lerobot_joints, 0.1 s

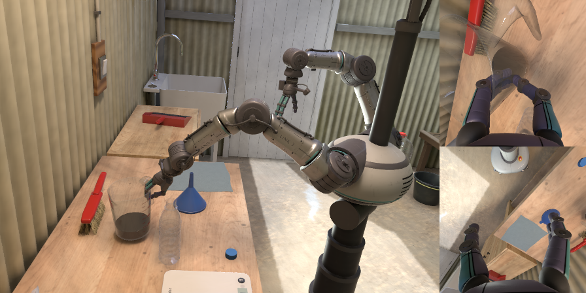R joints 151 2 62 76 -27 -91 -32, 276 9 348, 0 0 -100, 0 100 0, 83, tips 0 -50 96, 8 49 97, -8 49 97. L joints 129 22 -27 79 39 -20 -5, 424 438 130, 48 21 -85, -39 -82 -42, 0, tips 0 4 95, 8 -6 97, -8 -6 95. Torso joints 326. Camera -319 999 676, 61 -69 -38, -73 -68 8
{"right_j1.pos": 150.9, "right_j2.pos": 2.3, "right_j3.pos": 62.0, "right_j4.pos": 75.7, "right_j5.pos": -26.6, "right_j6.pos": -91.4, "right_j7.pos": -32.3, "right_grip.pos": 100, "right_thumb_x.pos": 0.0, "right_thumb_y.pos": -49.8, "right_thumb_z.pos": 96.1, "right_index_x.pos": 7.6, "right_index_y.pos": 49.0, "right_index_z.pos": 96.9, "right_middle_x.pos": -7.6, "right_middle_y.pos": 49.0, "right_middle_z.pos": 96.9, "left_j1.pos": 129.2, "left_j2.pos": 22.4, "left_j3.pos": -27.2, "left_j4.pos": 79.0, "left_j5.pos": 39.0, "left_j6.pos": -19.8, "left_j7.pos": -5.4, "left_grip.pos": 0, "left_thumb_x.pos": 0.0, "left_thumb_y.pos": 3.9, "left_thumb_z.pos": 94.8, "left_index_x.pos": 7.6, "left_index_y.pos": -6.1, "left_index_z.pos": 97.4, "left_middle_x.pos": -7.6, "left_middle_y.pos": -5.9, "left_middle_z.pos": 95.2, "t1.pos": 326.2}

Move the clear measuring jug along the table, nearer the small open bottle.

{"right_j1.pos": 150.9, "right_j2.pos": 2.4, "right_j3.pos": 62.0, "right_j4.pos": 75.8, "right_j5.pos": -26.5, "right_j6.pos": -91.3, "right_j7.pos": -32.3, "right_grip.pos": 100, "right_thumb_x.pos": 0.0, "right_thumb_y.pos": -49.8, "right_thumb_z.pos": 96.1, "right_index_x.pos": 7.6, "right_index_y.pos": 49.0, "right_index_z.pos": 96.9, "right_middle_x.pos": -7.6, "right_middle_y.pos": 49.0, "right_middle_z.pos": 96.9, "left_j1.pos": 127.7, "left_j2.pos": 23.3, "left_j3.pos": -24.2, "left_j4.pos": 80.3, "left_j5.pos": 39.3, "left_j6.pos": -15.9, "left_j7.pos": -7.0, "left_grip.pos": 1, "left_thumb_x.pos": 0.0, "left_thumb_y.pos": -20.5, "left_thumb_z.pos": 75.2, "left_index_x.pos": 7.6, "left_index_y.pos": 20.9, "left_index_z.pos": 77.5, "left_middle_x.pos": -7.6, "left_middle_y.pos": 6.8, "left_middle_z.pos": 88.2, "t1.pos": 326.3}
